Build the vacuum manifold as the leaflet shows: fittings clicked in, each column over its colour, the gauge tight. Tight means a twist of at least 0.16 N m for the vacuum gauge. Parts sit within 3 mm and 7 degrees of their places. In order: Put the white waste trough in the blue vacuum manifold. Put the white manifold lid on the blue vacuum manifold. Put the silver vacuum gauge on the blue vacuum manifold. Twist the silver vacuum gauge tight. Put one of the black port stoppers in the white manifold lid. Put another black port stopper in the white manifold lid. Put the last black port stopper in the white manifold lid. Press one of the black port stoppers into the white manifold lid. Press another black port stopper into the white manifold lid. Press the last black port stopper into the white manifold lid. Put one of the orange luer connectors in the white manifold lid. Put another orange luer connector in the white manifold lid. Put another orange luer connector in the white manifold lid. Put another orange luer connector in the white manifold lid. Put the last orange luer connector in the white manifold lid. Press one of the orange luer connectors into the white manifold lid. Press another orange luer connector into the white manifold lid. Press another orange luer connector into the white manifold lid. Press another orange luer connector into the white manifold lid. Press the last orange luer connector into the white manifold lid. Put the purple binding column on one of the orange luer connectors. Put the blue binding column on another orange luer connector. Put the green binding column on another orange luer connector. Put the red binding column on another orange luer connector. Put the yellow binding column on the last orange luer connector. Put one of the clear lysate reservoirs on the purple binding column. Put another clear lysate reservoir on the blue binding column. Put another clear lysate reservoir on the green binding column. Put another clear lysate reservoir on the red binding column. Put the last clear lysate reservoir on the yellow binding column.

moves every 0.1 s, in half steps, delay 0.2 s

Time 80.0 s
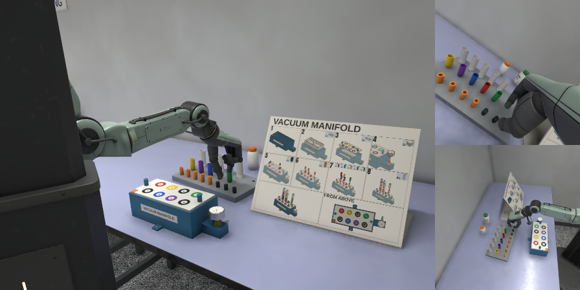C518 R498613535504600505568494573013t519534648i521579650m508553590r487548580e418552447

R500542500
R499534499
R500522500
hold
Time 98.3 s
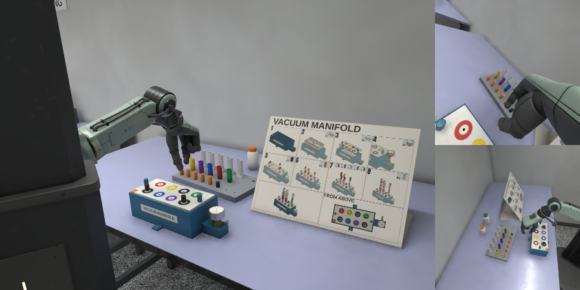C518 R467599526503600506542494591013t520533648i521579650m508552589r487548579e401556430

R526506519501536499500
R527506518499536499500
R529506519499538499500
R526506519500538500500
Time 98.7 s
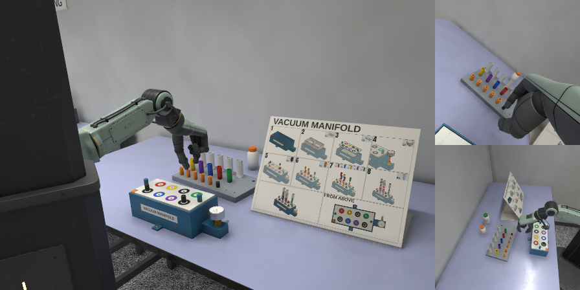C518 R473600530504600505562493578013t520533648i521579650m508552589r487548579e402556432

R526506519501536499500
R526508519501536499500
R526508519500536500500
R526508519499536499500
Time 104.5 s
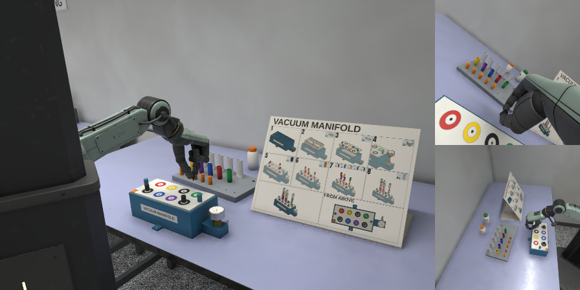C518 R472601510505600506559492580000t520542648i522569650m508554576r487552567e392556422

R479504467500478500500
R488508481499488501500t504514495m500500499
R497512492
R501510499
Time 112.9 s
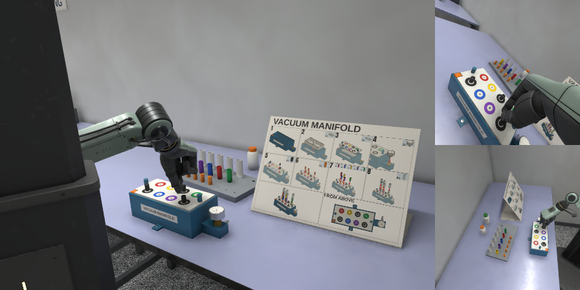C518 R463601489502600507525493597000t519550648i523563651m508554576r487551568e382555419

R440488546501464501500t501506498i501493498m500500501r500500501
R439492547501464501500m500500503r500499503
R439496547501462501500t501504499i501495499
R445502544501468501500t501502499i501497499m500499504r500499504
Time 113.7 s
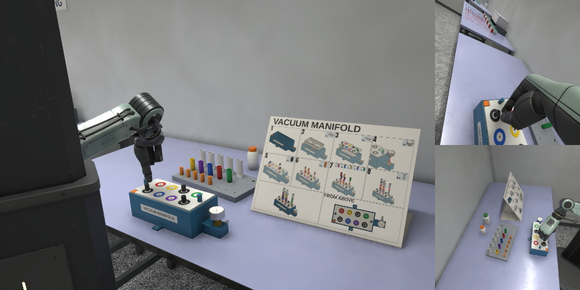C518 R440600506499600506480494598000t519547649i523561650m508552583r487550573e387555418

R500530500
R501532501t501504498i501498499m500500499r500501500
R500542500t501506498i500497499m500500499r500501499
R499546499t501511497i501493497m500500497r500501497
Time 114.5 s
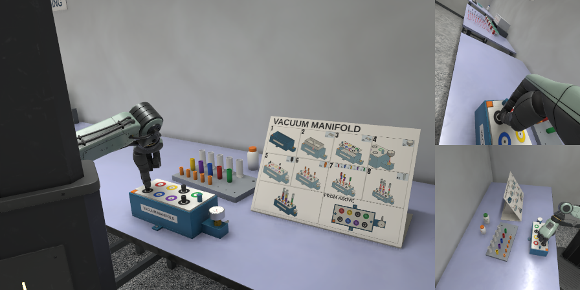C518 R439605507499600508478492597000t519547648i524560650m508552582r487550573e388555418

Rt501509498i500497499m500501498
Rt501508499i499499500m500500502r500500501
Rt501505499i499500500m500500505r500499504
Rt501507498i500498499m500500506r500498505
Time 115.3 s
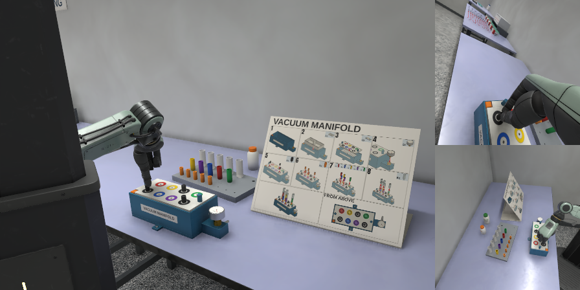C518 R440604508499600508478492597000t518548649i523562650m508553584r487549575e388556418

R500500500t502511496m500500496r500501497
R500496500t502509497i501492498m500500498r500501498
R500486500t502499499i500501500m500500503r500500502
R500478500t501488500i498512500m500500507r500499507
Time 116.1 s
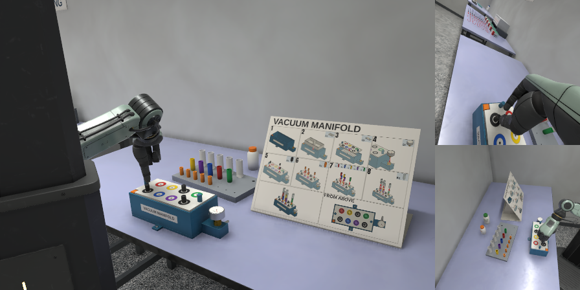C518 R440599508499600509478492597011t519535648i520577650m508553587r487549578e388556418

R500494500
hold
hold
hold
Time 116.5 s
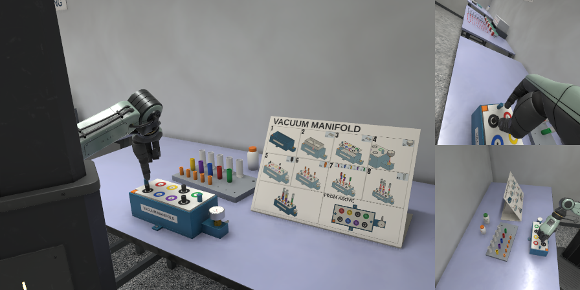C518 R440597508499600508478492597014t519533648i520579650m508553589r487549579e388556418

R516502515500506500500
R533504532500512500500
R549508547499516501500
R564510558500520500500
R571510564500524500500
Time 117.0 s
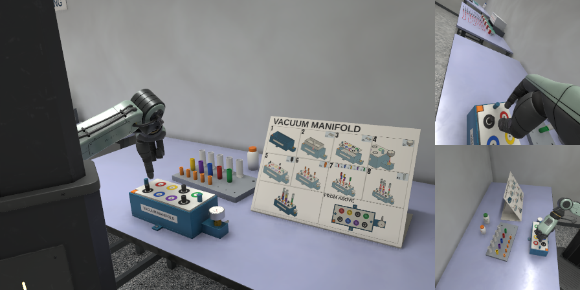C518 R445598512499600508484492598014t519533648i520579650m508553589r487549579e393556423

R576510569500526500500
R577510570500528500500
R577512570501528499500
R574514570500526497500
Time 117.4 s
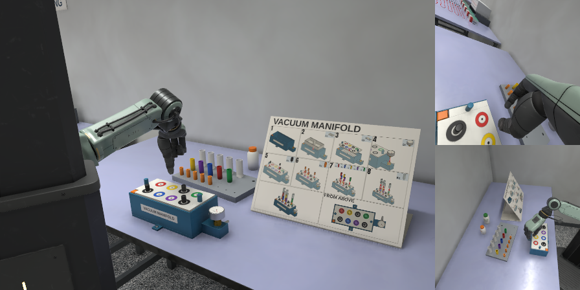C518 R461600527500600507502493600014t519533648i520579650m508553589r487549579e405555434

R570518566500524497500
R562520556501522499500
R551522548501520499500
R538526536501514499500
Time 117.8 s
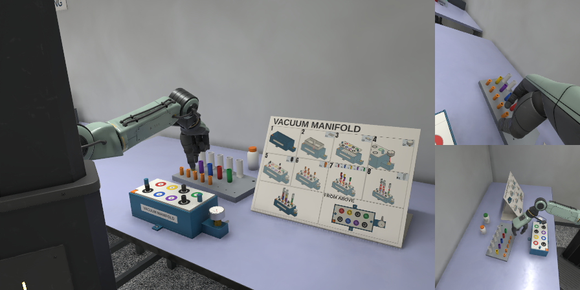C518 R477604542501600507521493597014t519533648i520579650m508553589r487549579e416552446

R526528525501508499500
R516524512
R506520503
hold
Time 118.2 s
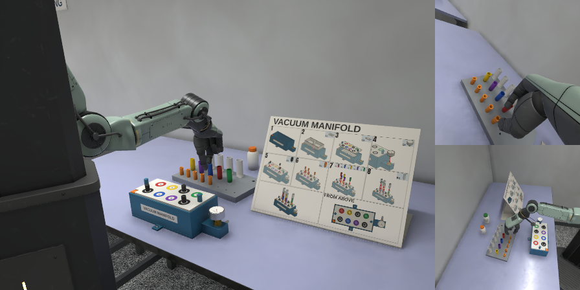C518 R485610549501600507530493595014t519533648i520579650m508553589r487549579e421550452

hold
hold
hold
R499518501
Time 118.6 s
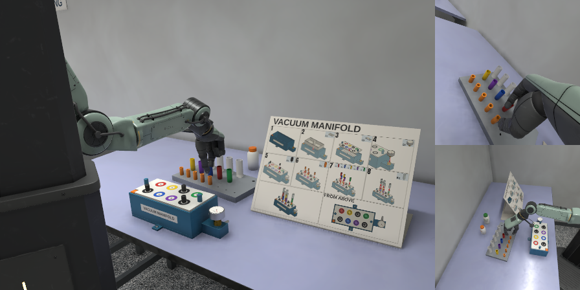C518 R485611549502600507530493595014t519533648i520579650m508553589r487549579e421550452

R497532500
R499536499499500499500
R500536500
R500528500
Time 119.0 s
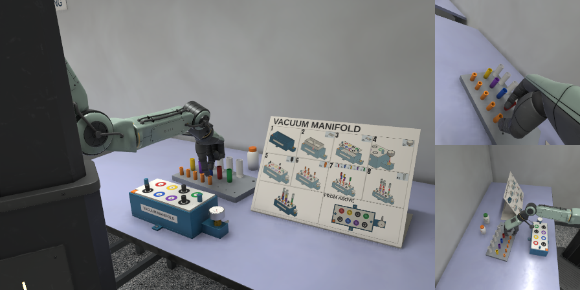C518 R485616549502600507530493595014t519533648i520579650m508553589r487549579e421549452

R500520500
hold
hold
R499500499
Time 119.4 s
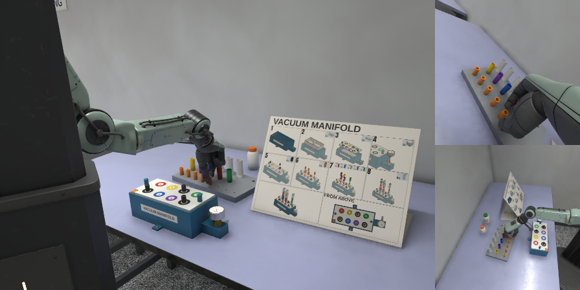C518 R485622549502600506530493595014t519533648i520579650m508553589r487549579e422549453

hold
R500500500
hold
Rt500503501i500495500
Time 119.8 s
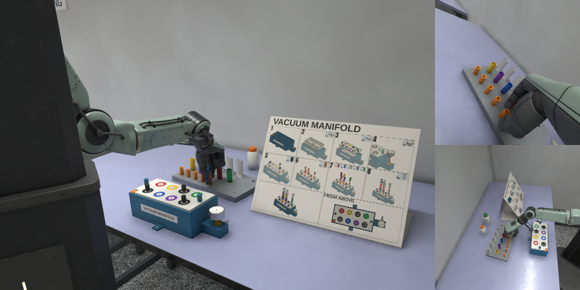C518 R485622549503600506530493595014t519533648i520579650m508553589r487549579e422549453

Rt500507501i500494500
Ri501494500
Rt500506500i501494500
Rt500503499i500497499
Rt501509497i501491497m500500498r500500499
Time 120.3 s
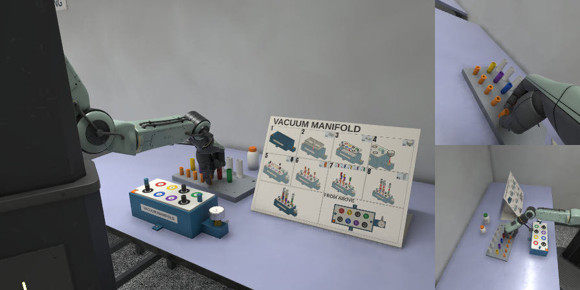C518 R485622549502600506530493595004t519540649i521572651m508553589r487549579e422549453

Rt501514495i502486495m500499496r500500496
Rt502517495i503484495
Rt501516495m500500496r500500496
Rm500500496r500500497
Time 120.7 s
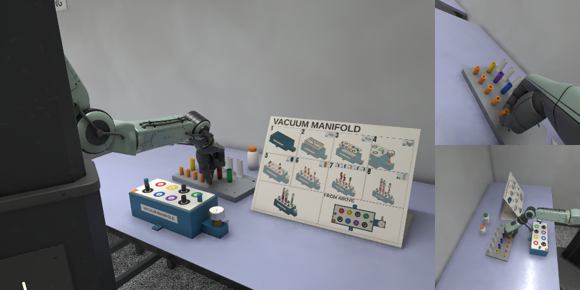C518 R485622549502600506530493595000t520542648i522570650m508552586r487549576e422549453

Ri502484494m500500496r500500497
Rm500500496r500501497
hold
R500490500t503516495m500500496r500501497
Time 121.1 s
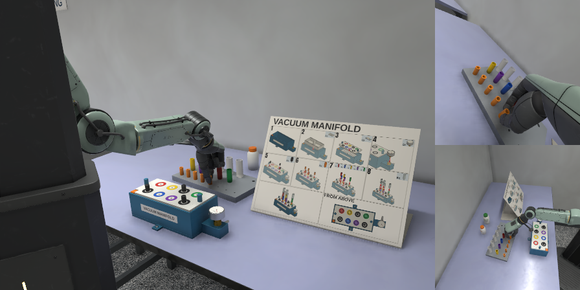C518 R485622549502600506530493595000t519542648i521570650m508552581r487549572e422549453

R500470500
R491458483m500501497r500501497
R478454457
R467456433500502500500
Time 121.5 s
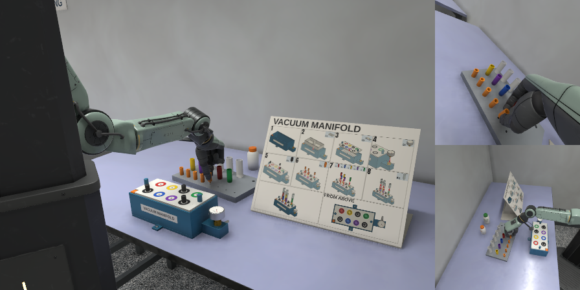C518 R484616548503600506530493595000t520542648i522569650m508553577r487550569e420550451

R461456419
R455458414499502501500
R455460414
R456462412499502501500
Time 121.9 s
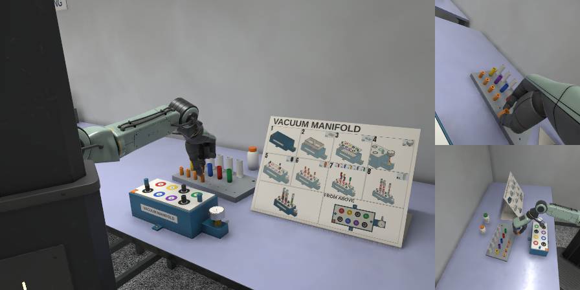C518 R476606531503600507532493595000t520542648i522569650m508553576r487551568e408555437

R458464411499502501500
R458466411499502501500
R459472412
R465482418
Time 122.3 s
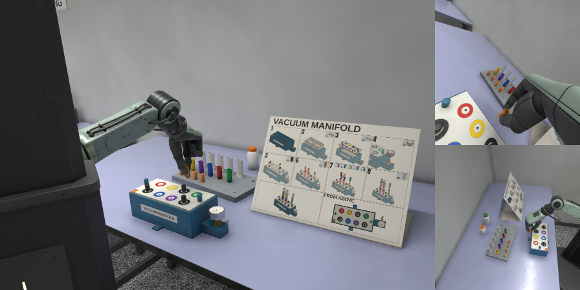C518 R467598512503600507533492594000t520542648i522569650m508553576r487551568e394556424

R471496426
R477510440
R486520457
R494522472
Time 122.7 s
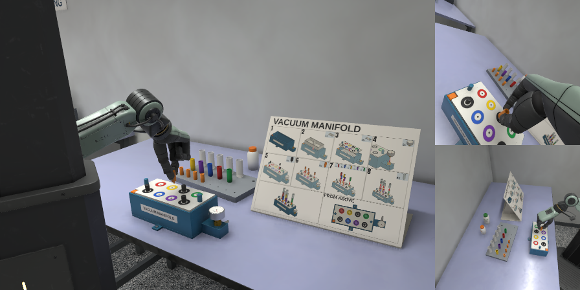C518 R460596496503600507533492594000t520542648i522569650m508553576r487551568e381555416

R497522486
R500516497
hold
hold
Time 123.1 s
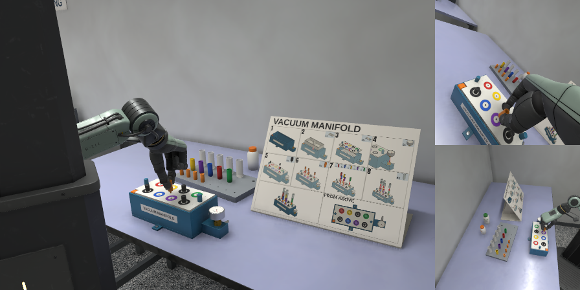C518 R459601492503600506533493594000t520542648i522569650m508553576r487551568e378554415

hold
R499504499
R499510499
R500512500
R500510500
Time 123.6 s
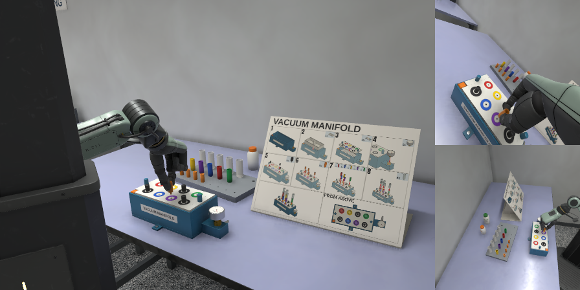C518 R459601492503600506533493594000t520542648i522569650m508553576r487551568e378554415

R500508500
R500510500
R500510500
R500510500
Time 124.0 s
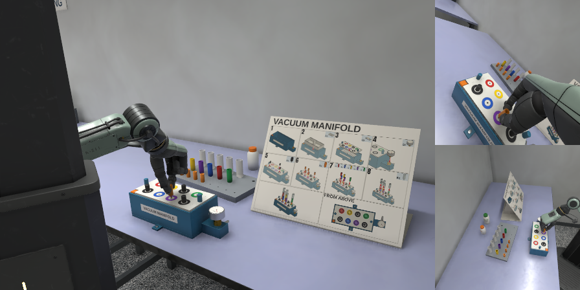C518 R459604492503600506533493594000t520542648i522569650m508553576r487551568e378554415

hold
R500502500
hold
hold
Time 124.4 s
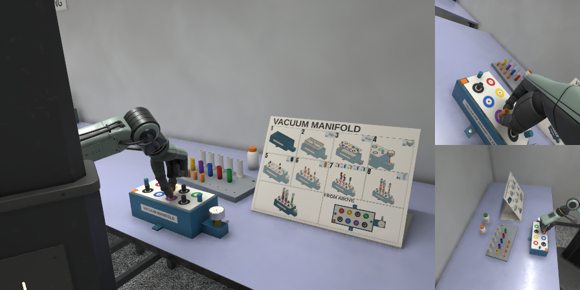C518 R459606492503600506533493594000t520542648i522569650m508553576r487551568e378554415

R500502500t501512496i502488496r500501499
Rt500504499i500496499r500501500
Rt500499500i500501500r500499500
R500500500r500499501
Rt500499500i500501500
R500498500t500499500
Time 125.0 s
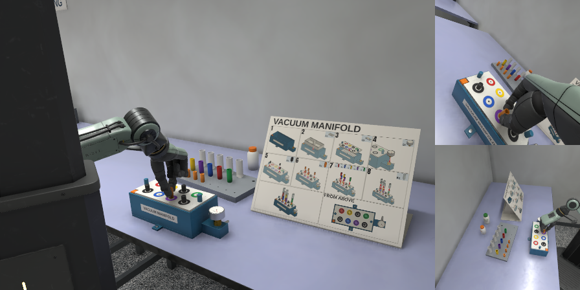C518 R459606492503600506533493594003t519540649i521571650m508553576r487551568e378554415

Rt500497500i499503500
R500494500t500493500i499507500m500500502r500499503
R500478500i499507500m500497505r500499506
R500460503m500499508r500499507
R503444523m500500505r500499507
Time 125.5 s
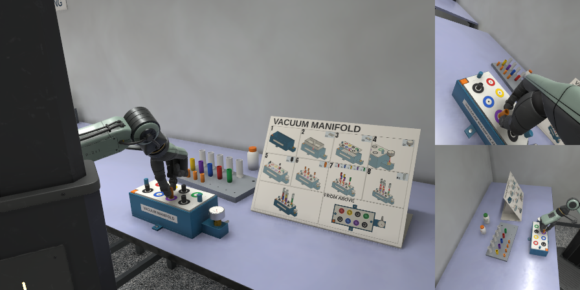C518 R459604492503600506533493594010t519535649i521576650m509553578r487550570e378554415

R508438546500502500500m500500503r500499505
R513454573499504501500m499500503
R517478593499506501500r500500502
R519494606500506500500m500500503
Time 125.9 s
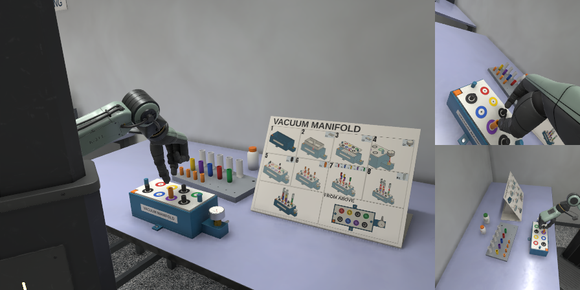C518 R460592499503600506534493594014t519533649i520579650m509552584r487548578e386555418

R517504607501506499500m500500503
R517512604503508500500
R517516604503508500500m500501502
R519520603501506499500
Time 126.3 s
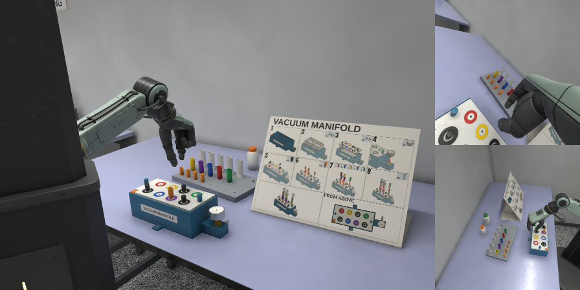C518 R464592522503600505539494592014t519533649i520580650m508551588r487549580e400556429

R517524601501506499500
R517530599503508500500
R515536592503508500500
R512540575
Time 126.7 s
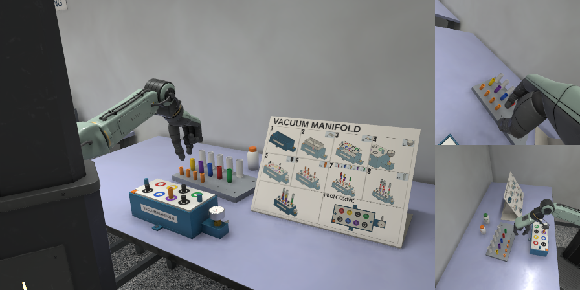C518 R468596544503600505544494590014t519533649i520580650m508552589r487549580e409554445

R512544558501504499500
R508544538
R505542521
R503534508
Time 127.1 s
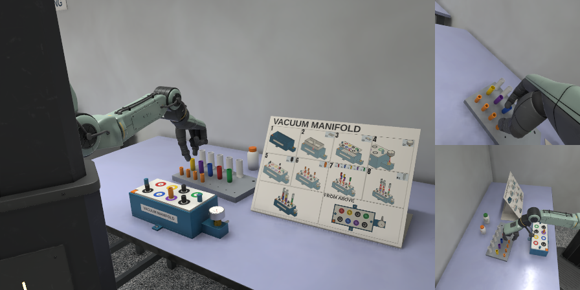C518 R470605560503600505547494588014t519533649i520580650m508552589r487549580e414550456

R501524501
hold
hold
hold
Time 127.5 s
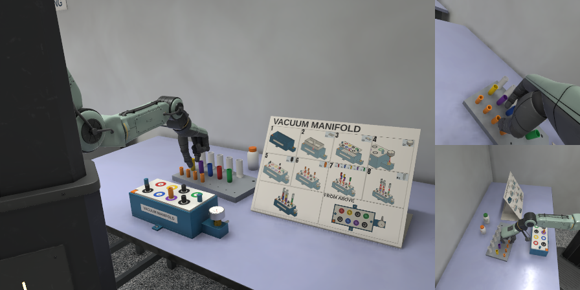C518 R471612562503600505547494588014t519533649i520580650m508552589r487549580e415550457

R500516497501500499500
R503532497503502500500
R503538497
R501534499
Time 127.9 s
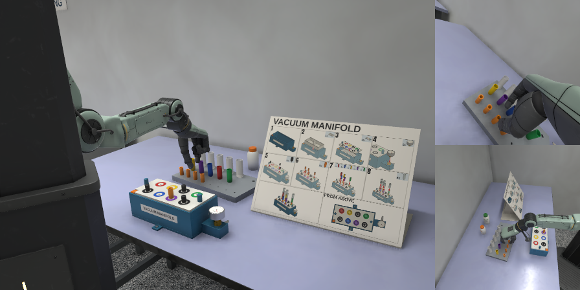C518 R471614562504600506547493588014t519533649i520580650m508552589r487549580e415550456

R500528500
R500520500
hold
hold
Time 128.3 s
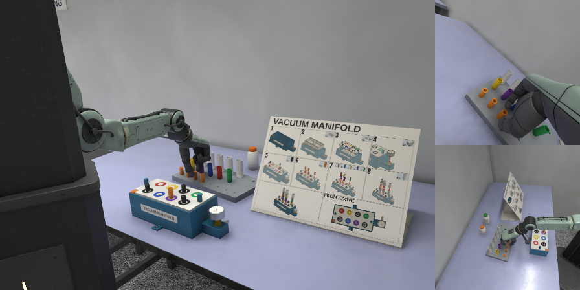C518 R471621562503600507548493587014t519533649i520580650m508552589r487549580e415549457

R500500500
hold
Rt500502500i500497500
Rt500505500i500494500
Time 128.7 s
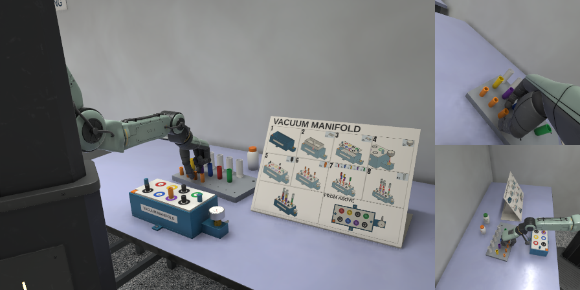C518 R471622562503600507548493587014t519533649i520580650m508552589r487549580e415549457

Rt500508500i501494500
Rt500504500i501494500
Rt500504500i501495500
Rt500504500
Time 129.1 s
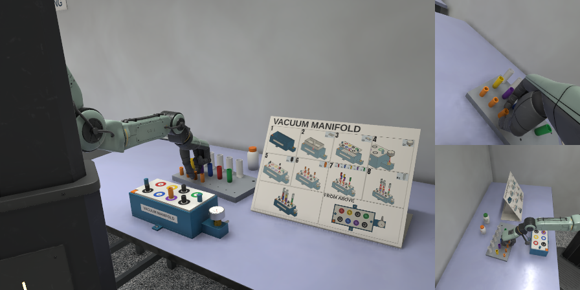C518 R471622562503600507548493587005t519539649i521574650m508552589r487549580e415549457

Rt501505499i501494498m500500499r500500499
Rt501510497i502489496m500500496r500500496
Rt501513496i502486495
Rt502513495m500500496r500500496
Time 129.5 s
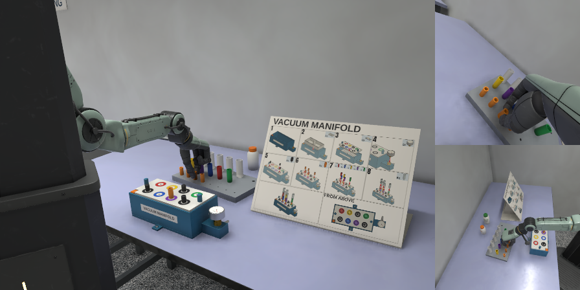C518 R471622562503600507548493587002t519540649i522570650m508552589r487549579e415549457

Rt502514496i502486496m500500496r500500497
Rt501508498i501491498m500500496r500500497
Rt501506499i501493498m500500496r500500497
R499496501m500500496r500501497
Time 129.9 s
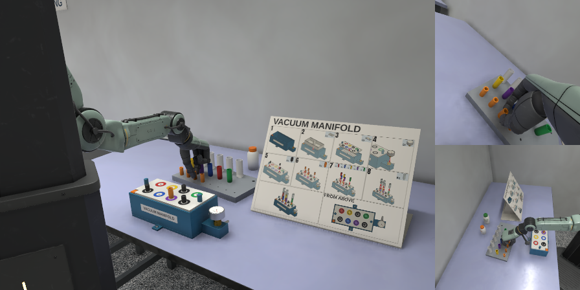C518 R471622562503600507548493587000t519542648i522569650m508552584r487549574e415549457

R497480500t501507498m500500496r500501497
R497460494i501494498m500500497r500501497
R491448472500494500500
R481442444500490500500t501508498i501493498m500501498r500501498
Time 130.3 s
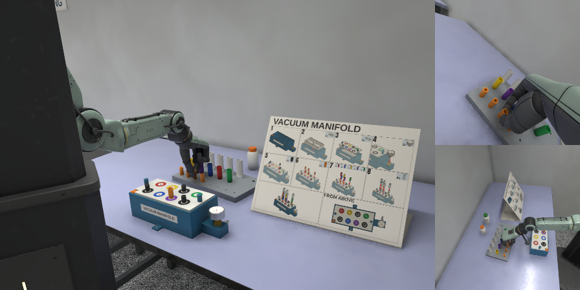C518 R471619562504600507548492587001t519540649i522569650m508553578r487550570e415550456

R472448422500486500500t501510497i501491497r499502499
R469456408500482500500t502511496i502489496m500501499
R466464402499480501500t501513496i502488496
R465470401499480501500t501514495i502486495
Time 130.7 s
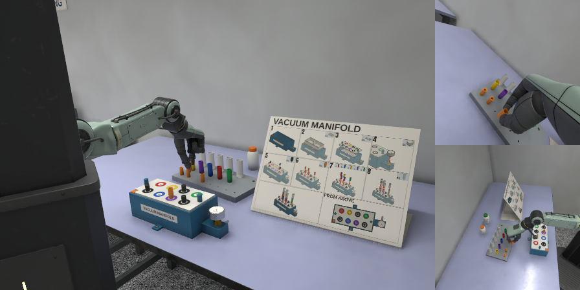C518 R467607549504600508540492591001t519541648i521569650m508554576r486551568e407554441

R466474399499480501500t502516495i503485495
R466476399499480501500r500500499
R465480401499480501500
R465484403499482501500
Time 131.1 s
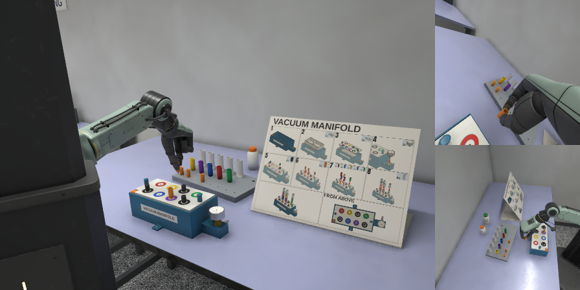C518 R460601529503600508528491596001t519542648i522569650m508554576r486552568e399556429

R469492413499484501500
R475500427499486501500
R481510444497490500500
R486520459496494502500
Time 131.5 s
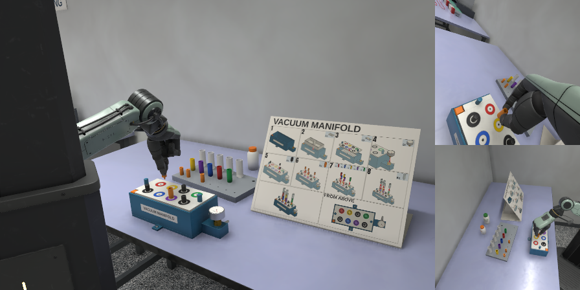C518 R452597509502600509515491598000t519542648i523569650m508554576r486552567e387555418

R492522479t503512496i501487495
R498518493t502507498i500492497
R500510497t502506499i500494498
hold
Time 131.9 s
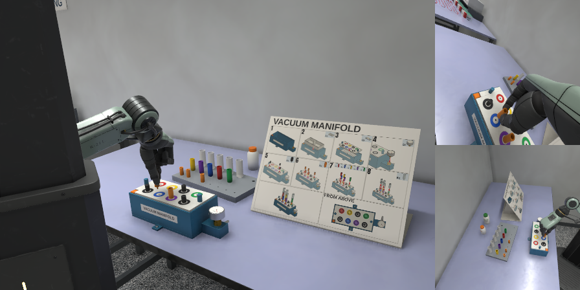C518 R449600500501600508510492599000t519542648i523569650m508554576r486552567e381554415

hold
hold
R504504501500500503500
R507510501
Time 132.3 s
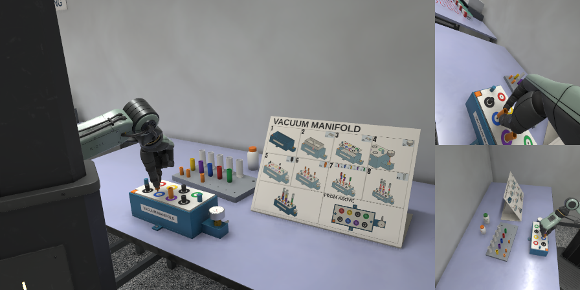C518 R449601499501600508510492599002t520541649i522569650m508554576r486552567e381554415

R506510500500500503500
R501508501
R500508500
R500508500
